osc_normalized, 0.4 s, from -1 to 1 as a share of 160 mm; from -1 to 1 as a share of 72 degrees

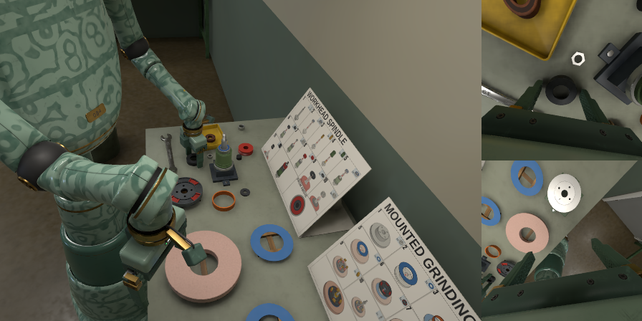R 469 -239 278, 0 0 -100, 0 -100 0, 110. L 221 304 16, -1 0 -100, 85 -52 -1, 72. Base. Camera 684 -469 811, -25 70 -67, 92 39 6

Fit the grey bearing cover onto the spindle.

[0.000, 0.000, 0.000, 0.000, 0.000, 0.000, -1.00, -0.004, 0.000, -0.007, 0.000, 0.000, 0.000, 0.17, 0.000, 0.000, 0.000]
